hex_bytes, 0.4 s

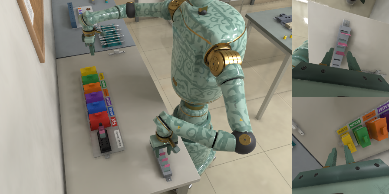R -315 859 1230, 0 100 0, 4 0 -100, 24. L 78 959 596, 2 100 -3, -96 1 -29, 42. Base. Camera 1039, 0 71 70, 100 0 0

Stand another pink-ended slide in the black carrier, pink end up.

800800800800800800C7E7FB80081D8008008009D6800800800
